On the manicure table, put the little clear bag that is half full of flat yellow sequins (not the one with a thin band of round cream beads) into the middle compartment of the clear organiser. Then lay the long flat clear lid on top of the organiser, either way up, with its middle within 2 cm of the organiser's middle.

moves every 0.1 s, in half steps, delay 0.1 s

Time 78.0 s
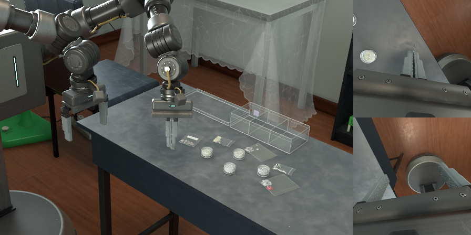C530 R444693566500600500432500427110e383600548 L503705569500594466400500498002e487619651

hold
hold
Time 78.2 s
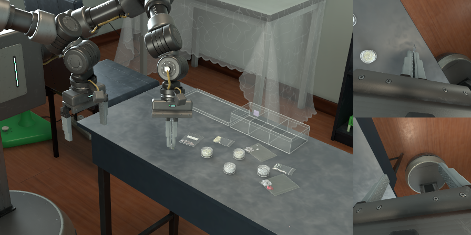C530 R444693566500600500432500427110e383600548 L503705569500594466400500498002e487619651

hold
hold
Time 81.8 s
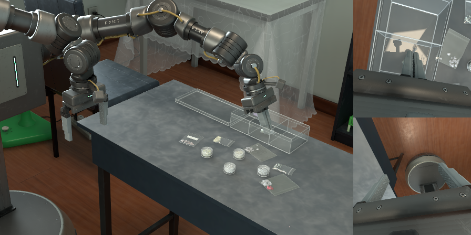C530 R444693566500600500432500427110e383600548 L578714606534589469432500427002e496640654

hold
hold
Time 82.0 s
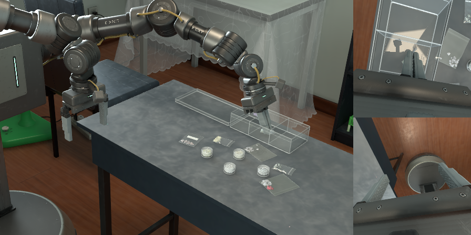C530 R444693566500600500432500427110e383600548 L578714606534589469432500427002e496640654

hold
hold
L500500500498500500526
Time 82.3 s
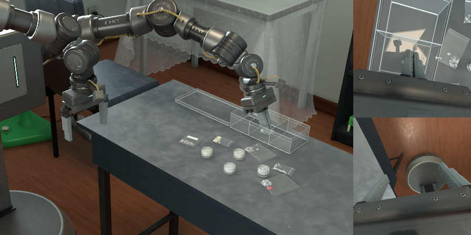C530 R444693566500600500432500427110e383600548 L578714606534589469432500427002e496640654

hold
hold
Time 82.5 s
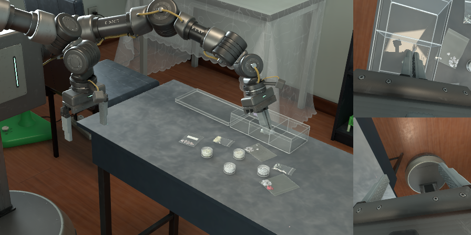C530 R444693566500600500432500427110e383600548 L578714606534589469432500427010e496640654

hold
L500496500
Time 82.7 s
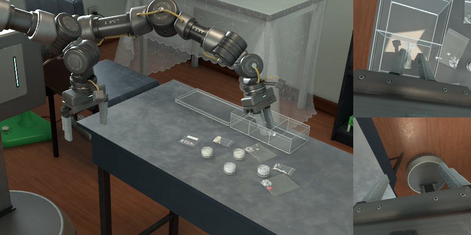C530 R444693566500600500432500427110e383600548 L578714606533589469432500427028e496640654

L500478500
L500456500
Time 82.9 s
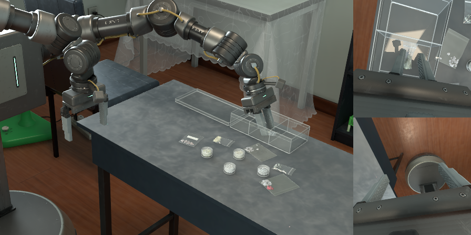C530 R444693566500600500432500427110e383600548 L578713606533589469432500427028e496639654

L498434498
L496422501
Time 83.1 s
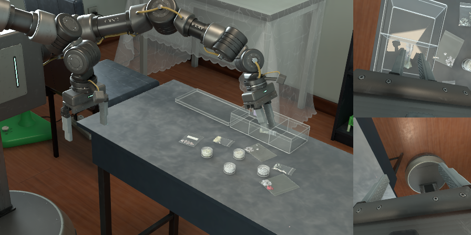C530 R444693566500600500432500427110e383600548 L578709606534589469432500427028e496638654

L491426506
L481438516502500502500
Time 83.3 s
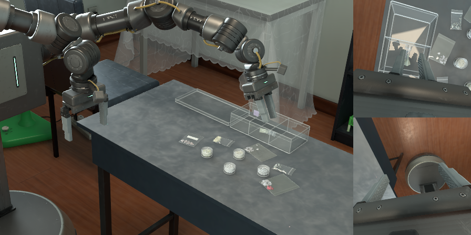C530 R444693566500600500432500427110e383600548 L578699606534589469432500426028e494632654

L462454527
L444464541503500504500
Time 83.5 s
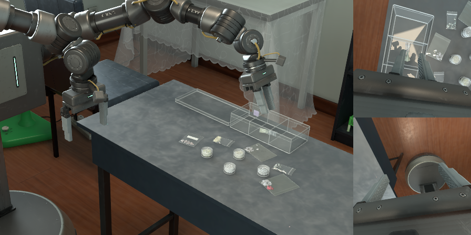C530 R444693566500600500432500427110e383600548 L574694608533589469432500427028e492627658

L425478554505500505500
L414490562507500507500
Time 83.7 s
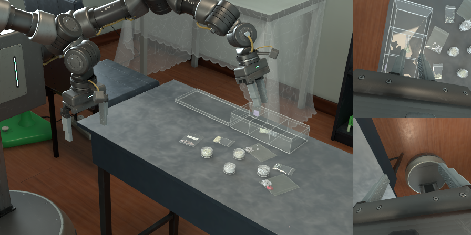C530 R444693566500600500432500427110e383600548 L567691614532590470432500427028e489622667

L407500568507500507500
L407506568506500509500
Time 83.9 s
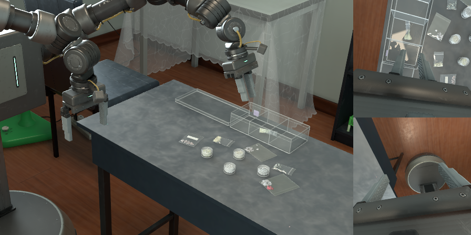C530 R444693566500600500432500427110e383600548 L560691619531591472432500427028e488620672

L407508568506500509500
L409508567508500509500
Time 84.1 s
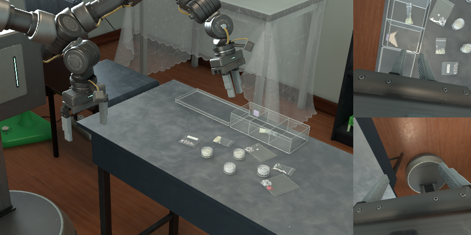C530 R444693566500600500432500427110e383600548 L548692627528593474432500426028e483617687

L407510568508500509500
L406514566508500509500
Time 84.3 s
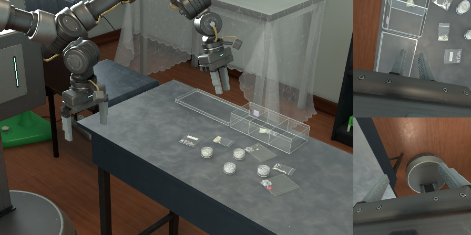C530 R444693566500600500432500427110e383600548 L539692634525594477432500427028e480617696

L410524563507500507500
L417534560505500507500
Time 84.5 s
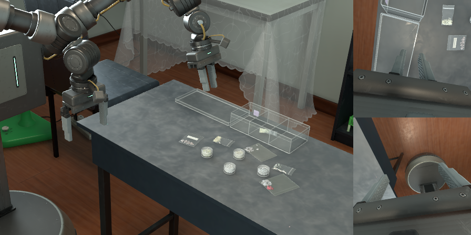C530 R444693566500600500432500427110e383600548 L529694640523595479432500427028e477619704

L434544549505500507500
L454550535
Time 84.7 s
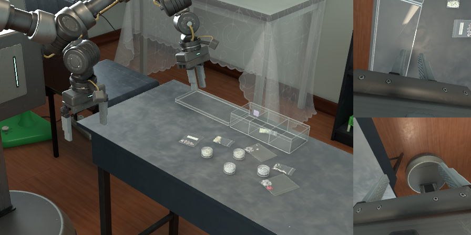C530 R444693566500600500432500427110e383600548 L522699646521596480432500427028e475623711

L473548519
L485540509
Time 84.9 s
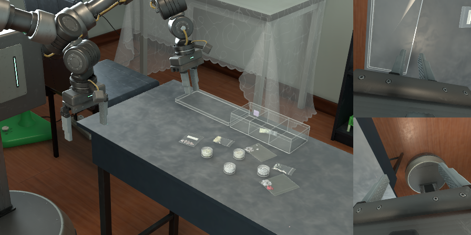C530 R444693566500600500432500427110e383600548 L519704648521596481432500427028e475627714

L494522503
hold
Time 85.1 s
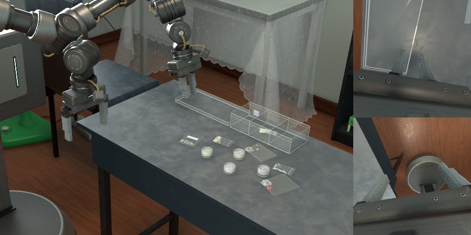C530 R444693566500600500432500427110e383600548 L518706648521596481432500427028e475628714

hold
hold
L502512500
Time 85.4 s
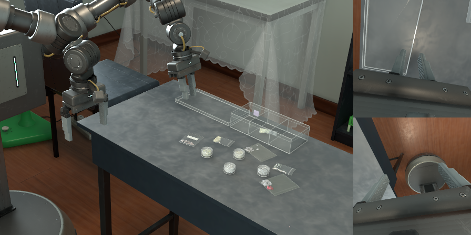C530 R444693566500600500432500427110e383600548 L518707648520596481432500427028e476629715

L502526500502500502500
L500534500
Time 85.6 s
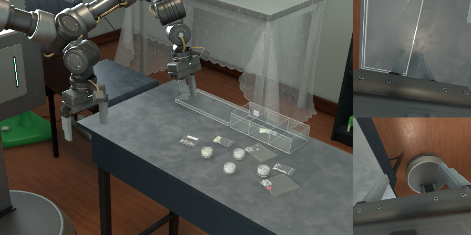C530 R444693566500600500432500427110e383600548 L518709648520596481432500427028e476629714

L500530500
L498524500
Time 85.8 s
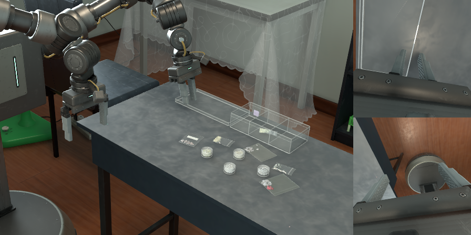C530 R444693566500600500432500427110e383600548 L518712648520596482432500427028e477630714

L500516500
hold
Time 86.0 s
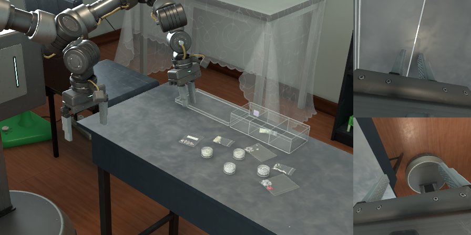C530 R444693566500600500432500427110e383600548 L518714648520596482432500427028e478631713

L500502498
hold
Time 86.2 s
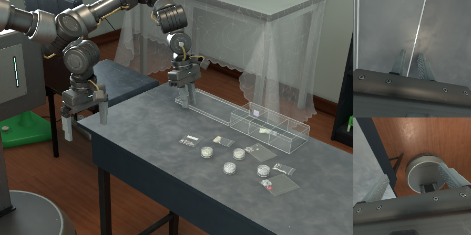C530 R444693566500600500432500427110e383600548 L518715648520596482432500427028e478632713

L500500500500500500472
hold
hold
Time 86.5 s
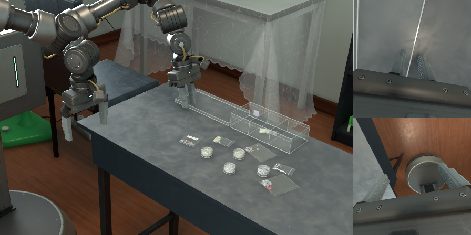C530 R444693566500600500432500427110e383600548 L519715648520596482432500427028e478632713

hold
hold
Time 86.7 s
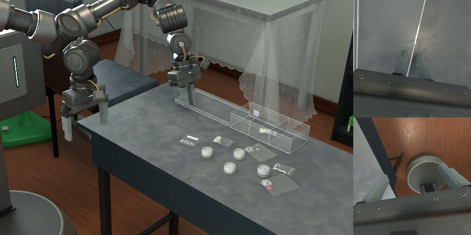C530 R444693566500600500432500427110e383600548 L519715648520596482432500427006e478632713

hold
L498488500
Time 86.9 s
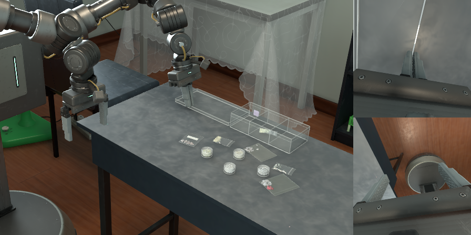C530 R444693566500600500432500427110e383600548 L519715648520596482432500427003e478632713

L496468503
L496446503
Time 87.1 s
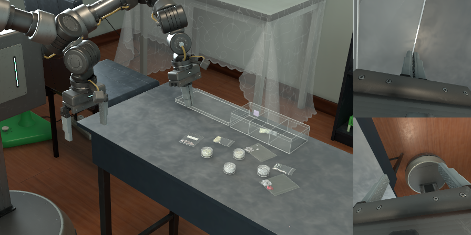C530 R444693566500600500432500427110e383600548 L518714648519596482432500427002e477631714

L494428503
L494426503
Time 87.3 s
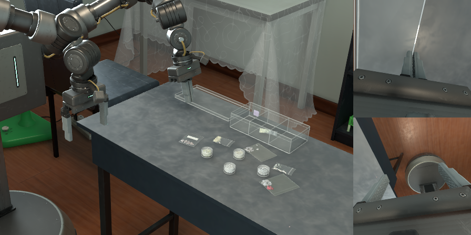C530 R444693566500600500432500427110e383600548 L518709649519596482432500427002e476629714

L495438505
L497460505
